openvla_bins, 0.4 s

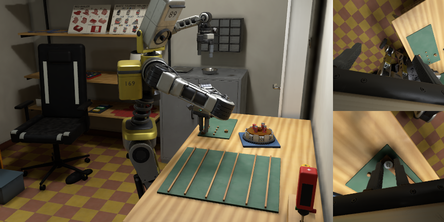R 188 92 1726, 1 95 31, -65 -22 72, 24. L 226 -333 2003, 1 95 30, 46 26 -85, 110. Base. Camera 640, -1 -95 -30

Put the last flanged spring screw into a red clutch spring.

128 121 126 128 128 128 16 128 128 128 128 128 128 255 128 128 128
